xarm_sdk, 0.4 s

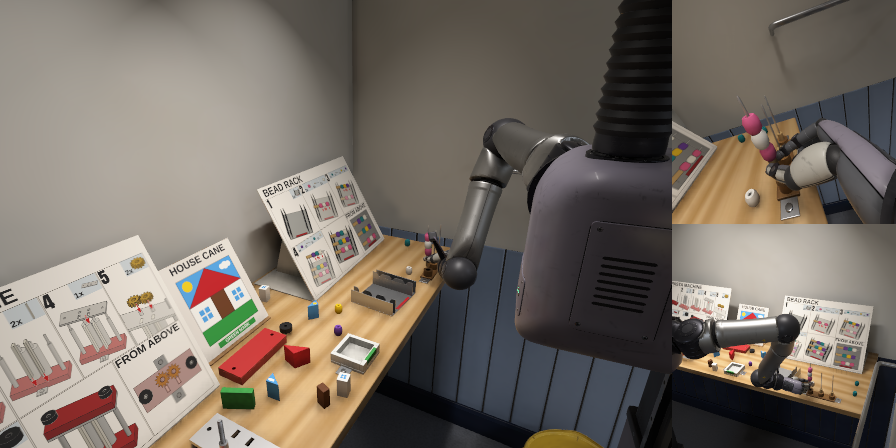R 323 -459 60, 79 -47 -39, -51 -86 -2, 0, tips 13 29 104, 13 48 105, 5 36 57, -8 34 51. Base. Camera 148 480 522, 40 -84 -36, -91 -42 -2
arm.set_servo_cartesian([323.1, -459.4, 60.5, -177.7, -67.0, -33.1])
arm.set_gripper_position(0)
arm.move_thumb(12.7, 29.4, 104.3)
arm.move_index(13.4, 47.5, 105.1)
arm.move_middle(5.2, 36.4, 56.8)
arm.move_ring(-8.3, 33.8, 50.6)
base.move(0.0, 0.0, 0.0)

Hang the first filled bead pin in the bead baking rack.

arm.set_servo_cartesian([331.2, -430.1, 74.5, -163.8, -54.5, -53.8])
arm.move_thumb(13.8, 40.1, 100.6)
arm.move_index(15.0, 36.6, 101.1)
arm.move_middle(5.1, 36.4, 55.2)
arm.move_ring(-8.3, 34.3, 48.9)
base.move(0.0, -0.1, 0.0)
